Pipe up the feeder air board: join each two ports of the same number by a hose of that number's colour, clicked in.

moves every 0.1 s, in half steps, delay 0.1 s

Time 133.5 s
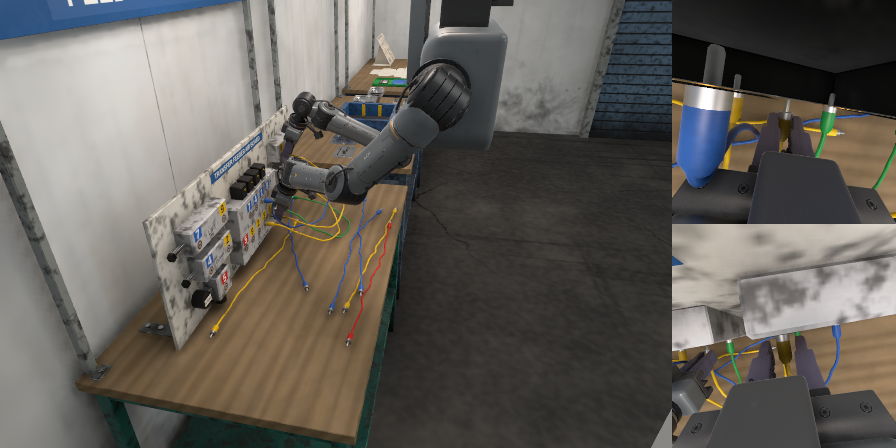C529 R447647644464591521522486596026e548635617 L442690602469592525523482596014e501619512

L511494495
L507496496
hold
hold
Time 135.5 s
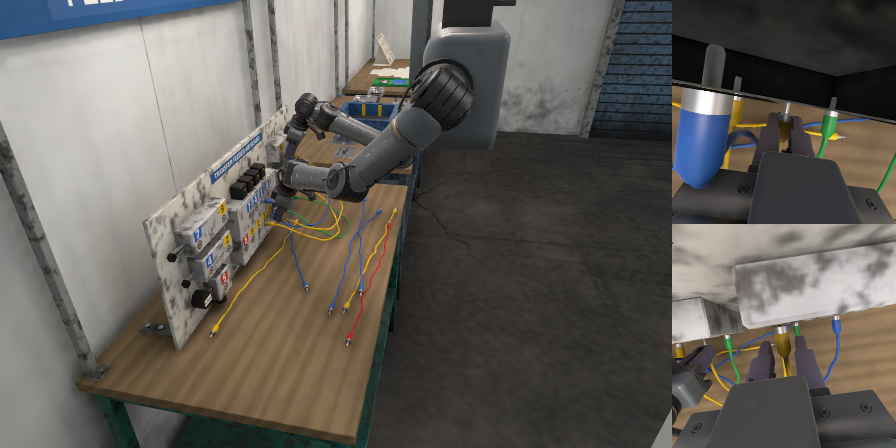C529 R449647644464591521522486596026e548635617 L439691603465590524520482596014e500618514

hold
hold
hold
hold
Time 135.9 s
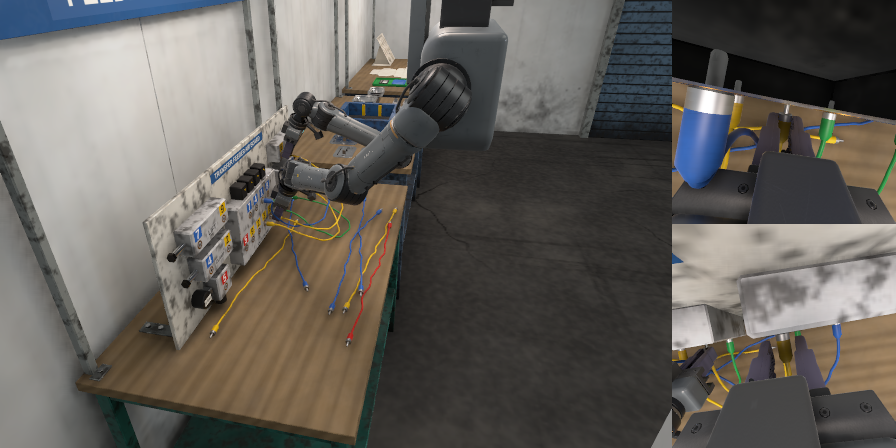C529 R448647644464591521522486596026e548635617 L440691603464590524520482596014e500618513

L488494501
L490494500
L492496500
L494496501
L496496501
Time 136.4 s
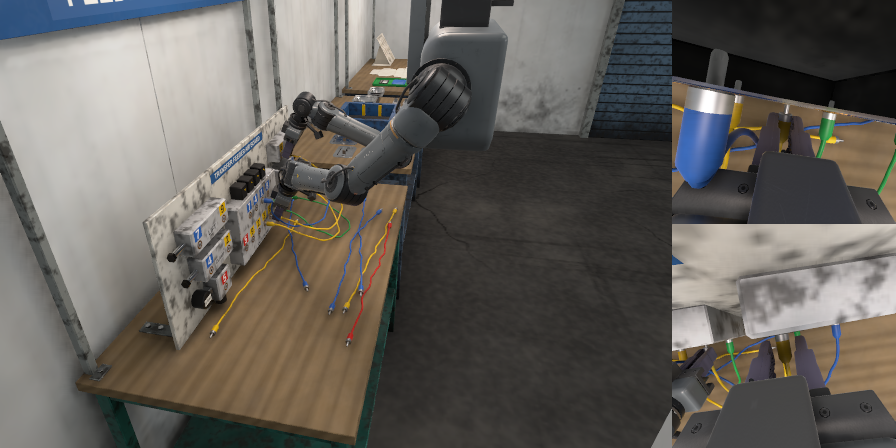C529 R448647644464591521522486596026e548635617 L440691603463590524521482596014e501619513

L496496501
L496498501
L496496501
L498498498
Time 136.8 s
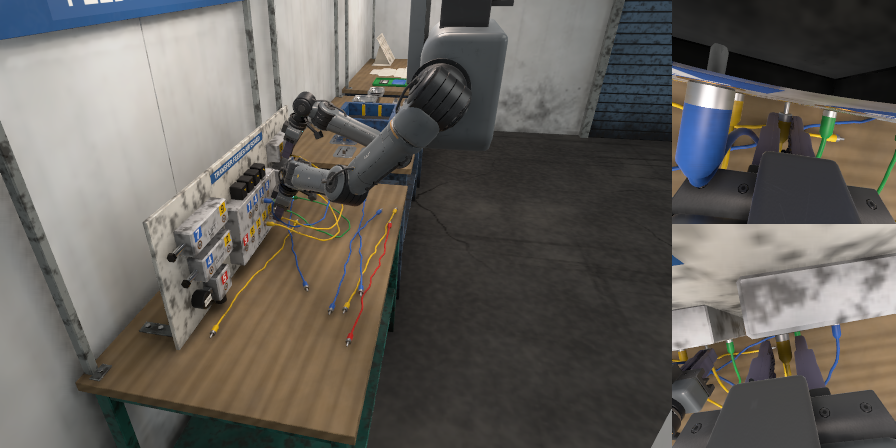C529 R448647644464591521522486596026e548635617 L440691603464590524521482596014e501619513

hold
L492498500
L500500498499504496500
L521504495
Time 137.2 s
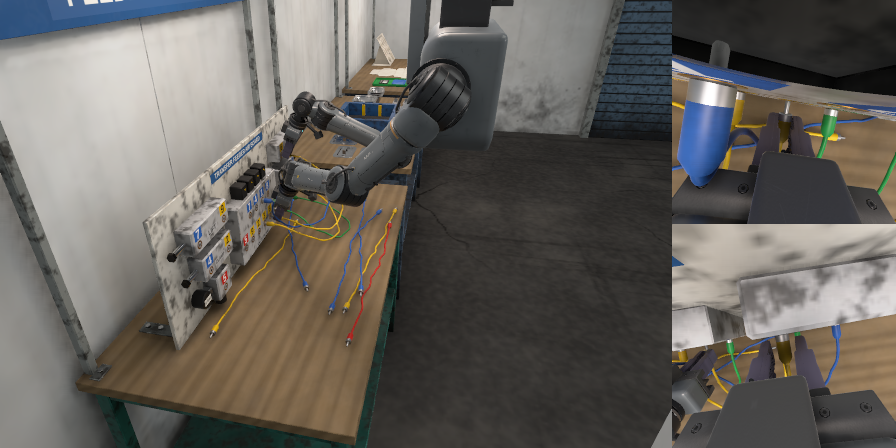C529 R448647644464591522522486596026e548635617 L441691603465590524522483596014e501619512

L534506495499504494500
L532504495
L522502497
L514500497
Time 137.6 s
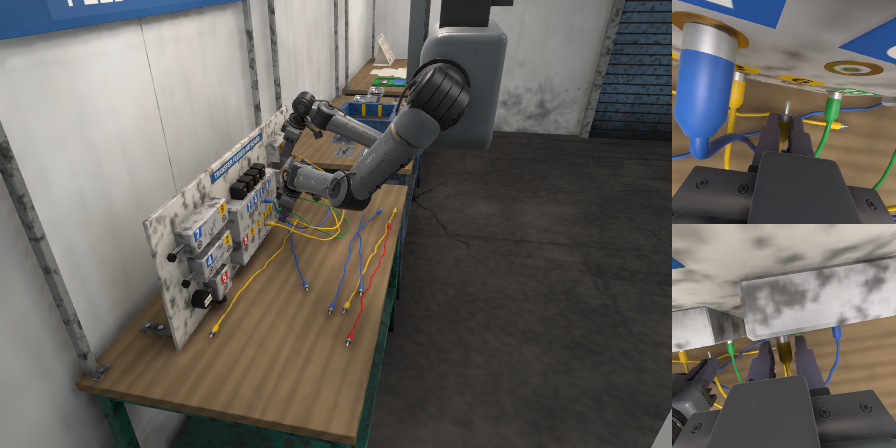C529 R447647644463591521522486596026e548635617 L447692601468591524523483596014e504622510

L510500498
hold
hold
hold
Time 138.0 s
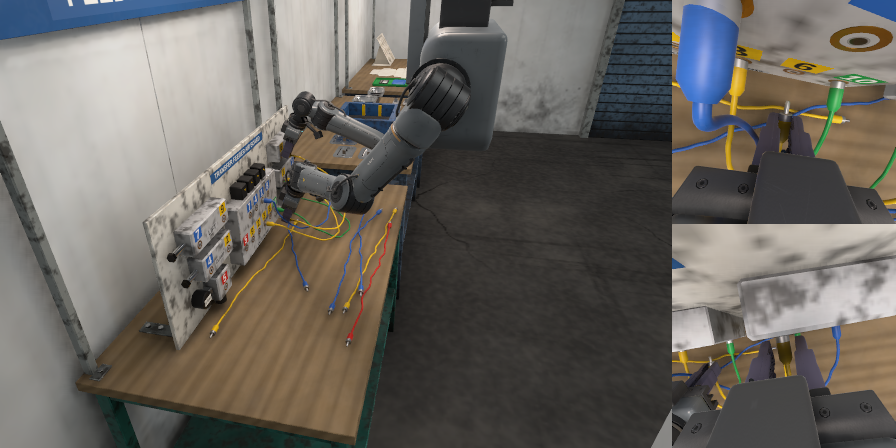C529 R447647644463591521522486596026e548635617 L448692601468591524523483596014e504623509

R516484497
R536472494502500502500
R561476490510506506500
R578488491515512511500
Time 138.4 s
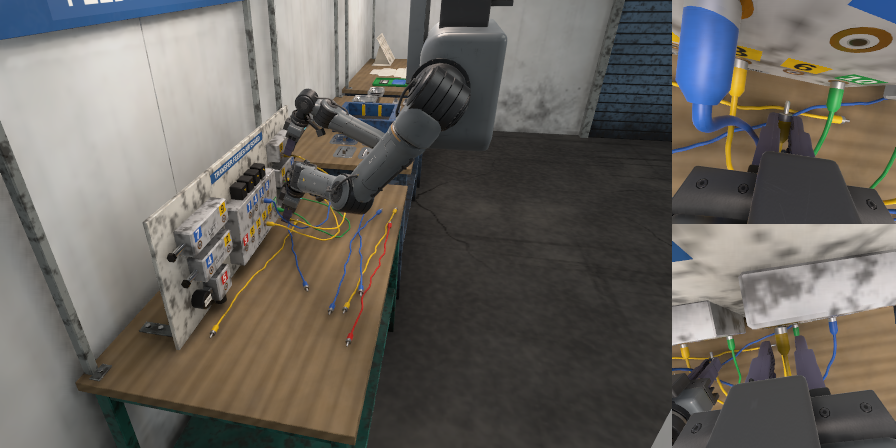C529 R452643643462590523523485596026e555636619 L448692601468591524523483596014e504623509

R576506493515520513500
R564518494516526515500
R556526494516530515500
R554530496513532513500
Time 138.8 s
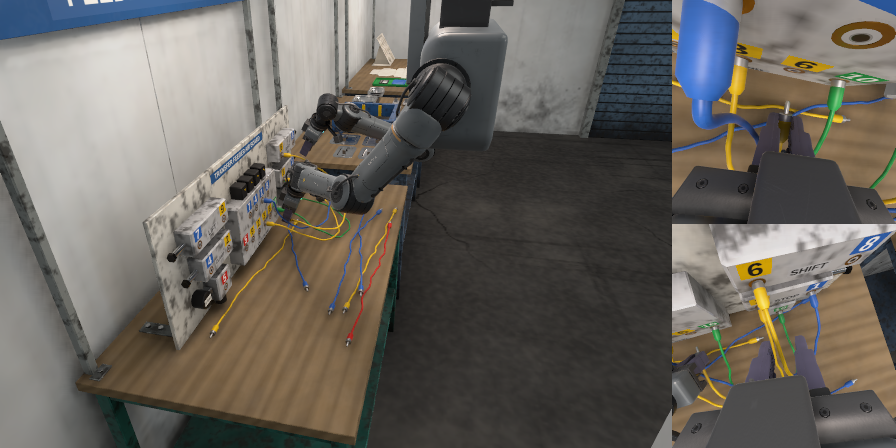C529 R468644641459581541541477588026e575628644 L448692601468591524523483596014e504623509

R557534498510532510500
R559536497508534508500
R561536497504536507500 L500500498
R561538497500536508500
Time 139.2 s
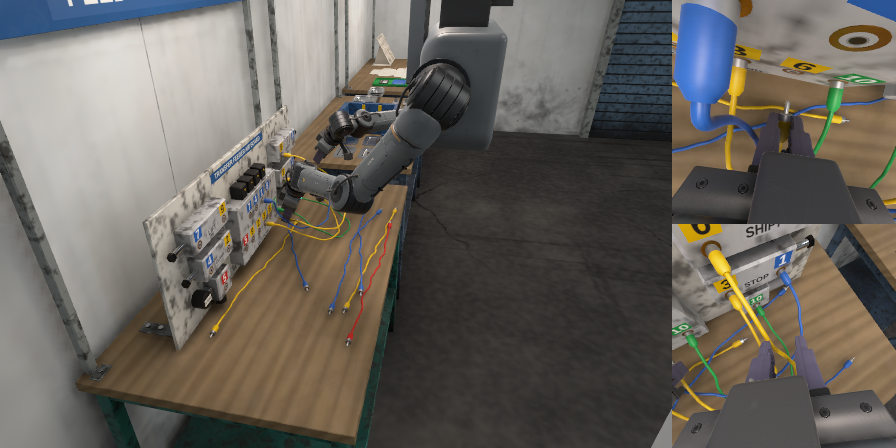C529 R483653641466574558566474571026e573612664 L448692601468591524523483596014e504623509

R560542495493534508500
R558542493489534507500
R557544491485534507500
R557548489479530509500
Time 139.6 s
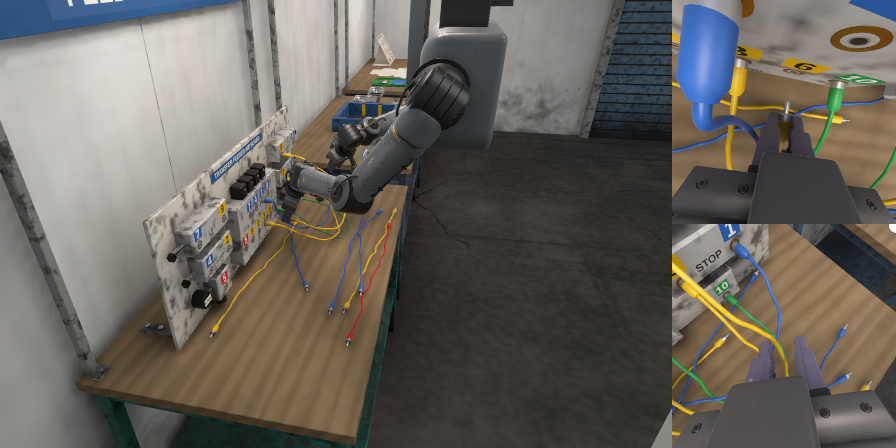C529 R496662639477577560583483553026e577610665 L448692601468591524523483596014e504623509

R559562487475520510500
R556578485474512510500
R541586489475504508500
R525586492481500506500
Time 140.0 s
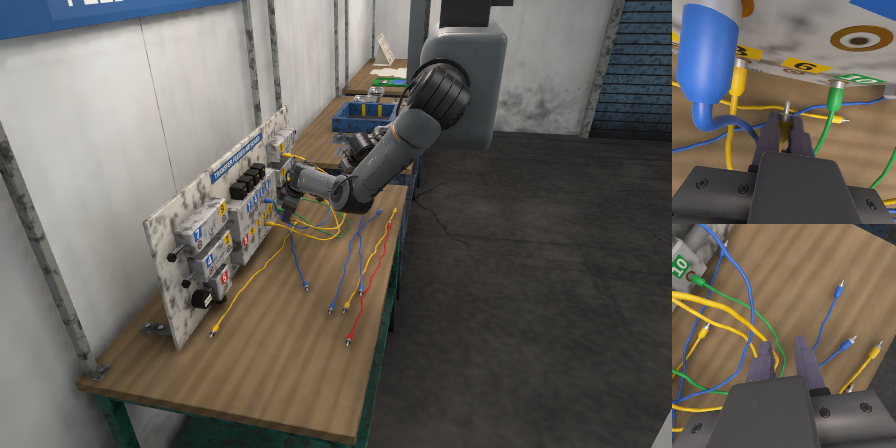C529 R507678636478585547589498545026e590611663 L448692601468591524523483596014e504623509

R511570493489498505500
R502548498
R498526500
hold
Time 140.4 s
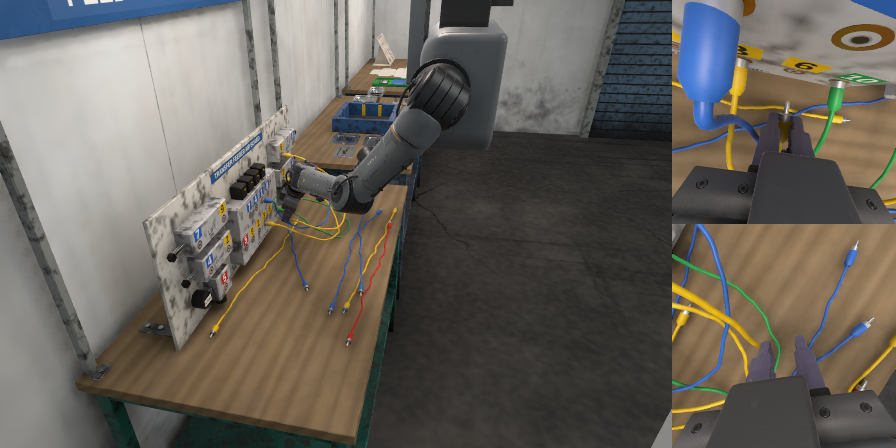C529 R509689636476587543589502546026e593613659 L448692601468591524523483596014e504623509

hold
hold
R500500498 L500500498
R500500492 L499500494 B500497500
R499500488 L499500486 B501494500
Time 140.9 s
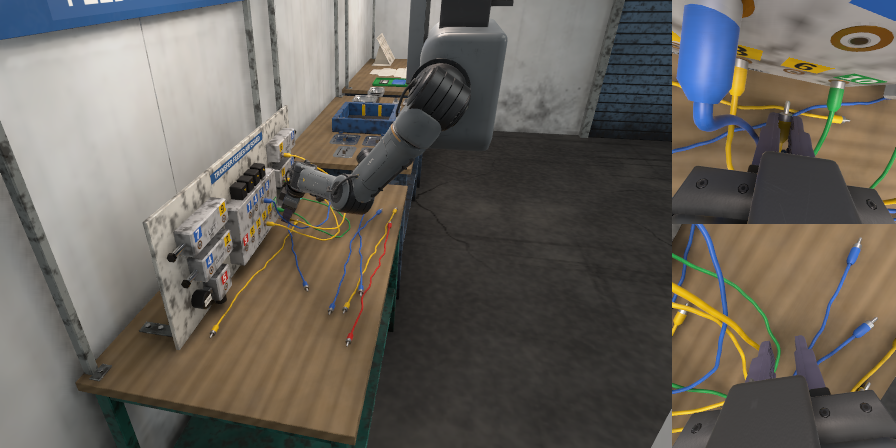C529 R509690635476587542589502546026e592613660 L448692601468591524523483596014e504623509

R497498486 L498500484 B501491500
R493498479 L495498479 B501489499
R494500473 L494500475 B500487499
R494500473 L494500473 B500486499
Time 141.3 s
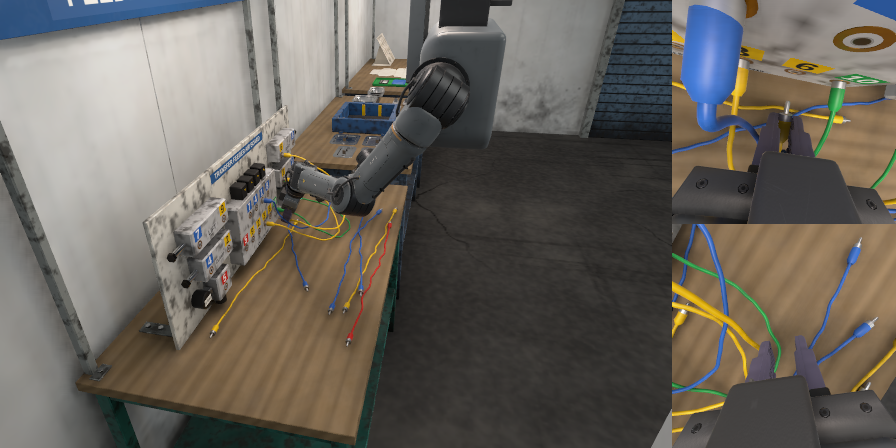C529 R509690635476587543589502546026e588613666 L448692601468591525523482596014e505625509

R494500473 L493500471 B500486500
R494500473 L491500471e494504475 B500487500
R494500473 L492500473 B500487499
R495500477 L495500479 B500489499
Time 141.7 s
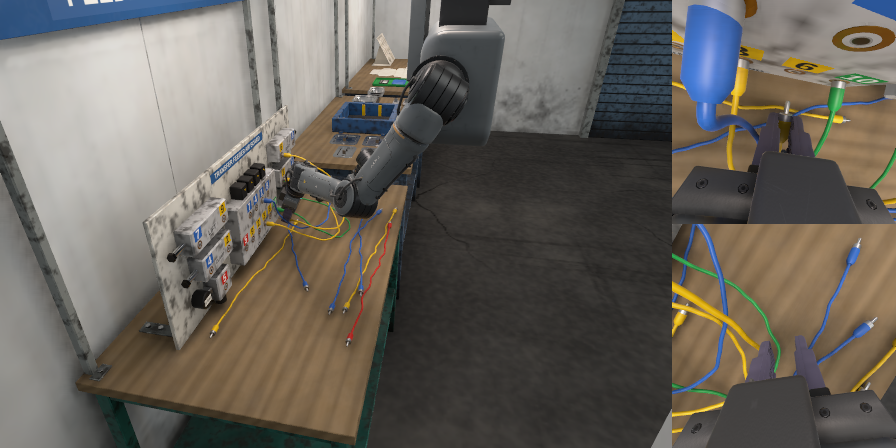C529 R509690635476587543589502546026e583614672 L448692601468591524523483596014e506627509

R496500484 L498500484 B500491500
R497500486 L497500486 B500494500
R498500490 L498500490 B500496500
hold
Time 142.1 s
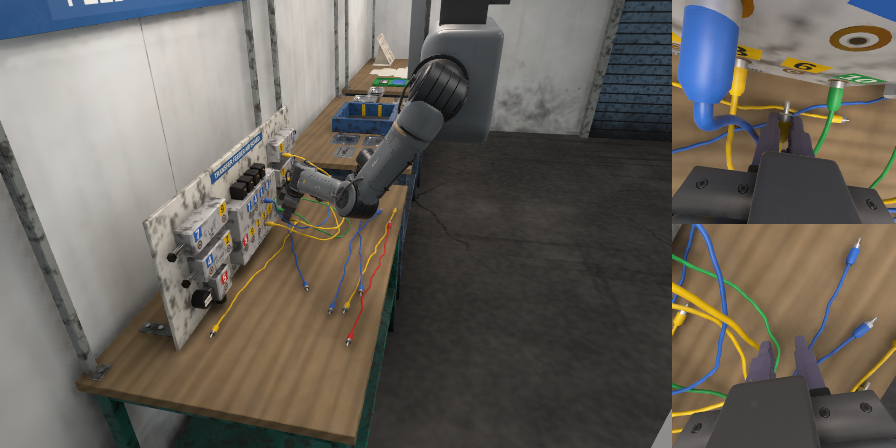C529 R509690636476587543589502546026e581615674 L448692601468591524523483596014e507628510

hold
hold
hold
R500500500
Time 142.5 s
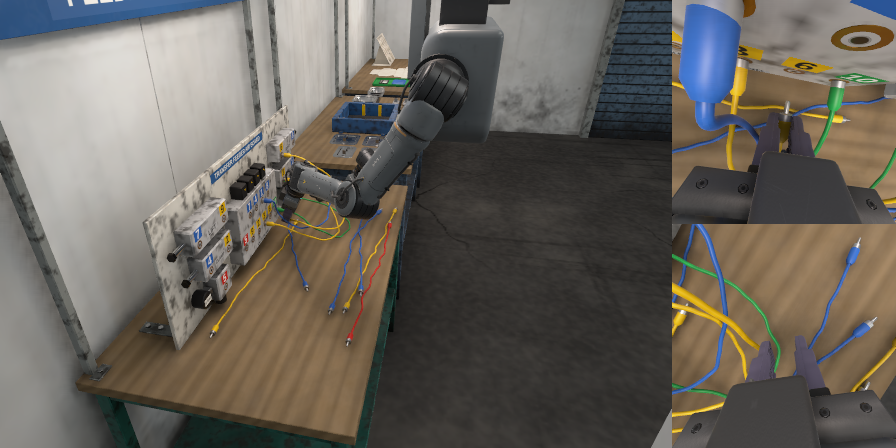C529 R509690636476587543589502546026e581615674 L448692601468591524523483596014e507628510

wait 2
R500498500 L500498500
Re500506502 Le502510500
Re503514503 Le502520500
Re503522505 Le502530500
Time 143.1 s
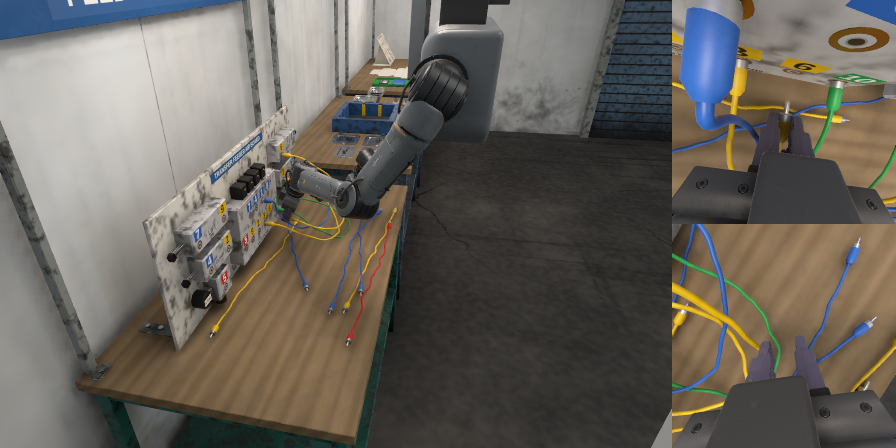C529 R509689636476587543589502545026e581616675 L448692601468591524523483596014e508630510

Re504526507 Le502534500
Re504528507 Le504538501
Re501526506 Le505536503
Re501524506 L500500500e505530503
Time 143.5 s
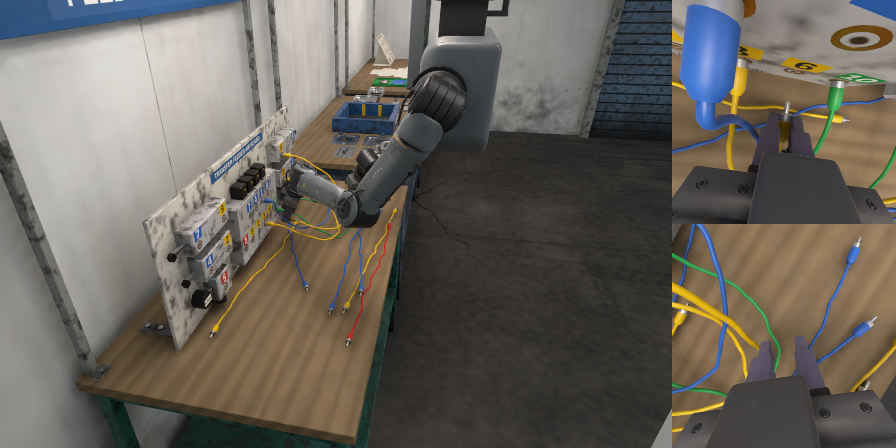C529 R509689635476587543589502546026e582622676 L448691601468591525523483596014e508637510

R500500500e501518504 Le503524503
R500502500e500512502 L500502500
hold
hold
